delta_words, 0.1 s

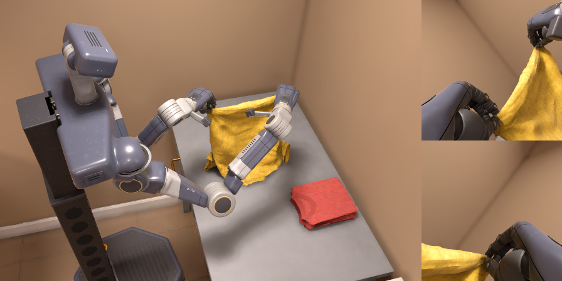R 268 1015 1173, 20 71 68, 20 -71 68, 0, tips 17 46 121, 19 59 126, 4 55 125, -12 51 122, -28 53 110. L -1 1015 1109, 25 88 40, -46 48 -75, 0, tips 16 -48 120, 23 -58 126, 4 -54 124, -13 -51 121, -28 -52 109. Base. Camera 2180, 0 73 68, 100 0 0

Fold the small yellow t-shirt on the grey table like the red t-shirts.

R left 5 down 15 away 17 tipaway 0t502521489i500481493m501494497r500500500l500500500 L left 5 down 15 away 18 ccw 1t503482490i497519492m501505497r500500500l500500500 B500500500
